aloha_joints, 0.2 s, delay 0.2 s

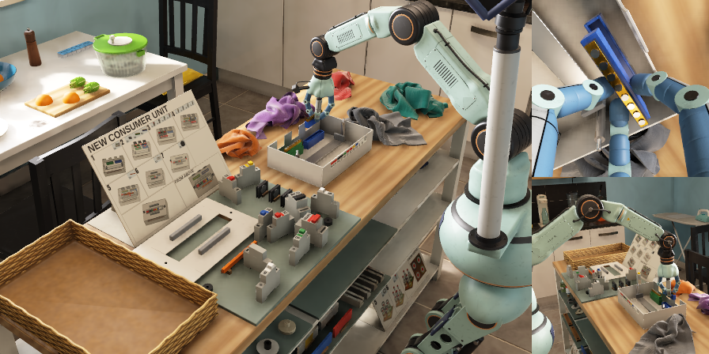R joints 12 43 74 2 53 49, 607 -126 105, 8 -1 -100, 47 -88 4, 14, tips 0 -14 145, 16 9 147, -12 5 144. Torso joints 301. Base. Camera -359 1491 1074, 50 -68 -54, -81 -59 0
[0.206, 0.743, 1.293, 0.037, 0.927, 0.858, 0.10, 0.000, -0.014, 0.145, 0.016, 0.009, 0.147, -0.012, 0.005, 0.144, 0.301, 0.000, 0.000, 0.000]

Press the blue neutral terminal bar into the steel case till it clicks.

[0.214, 0.798, 1.228, 0.061, 0.992, 0.831, 0.00, 0.000, -0.009, 0.143, 0.004, 0.000, 0.140, -0.004, 0.007, 0.141, 0.301, 0.000, 0.000, 0.000]
